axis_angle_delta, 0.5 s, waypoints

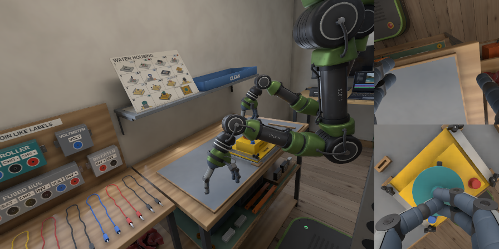R 442 11 191, 9 -10 -99, -59 -81 3, 0, tips 0 0 138, 12 4 142, -12 5 142. L 298 457 124, -1 1 -100, 33 94 1, 109, tips 0 64 146, 12 -63 147, -12 -63 147. Base. Camera -71 866 586, 74 -58 -35, -66 -74 -16

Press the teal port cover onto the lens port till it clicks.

right position: 0.0 0.1 -0.7; rotation: -0.36 -0.93 0.10 0.2; thumb: 0.0 -0.6 0.7; index: 0.0 0.2 0.5; middle: 0.0 0.0 0.4
left position: 0.0 0.0 0.0; rotation: 1.00 -0.02 -0.05 0.1; gripper: 11.0; thumb: 0.0 0.0 0.0; index: 0.0 0.0 0.1; middle: 0.0 0.0 0.0
base: 0.0 0.0 0.0
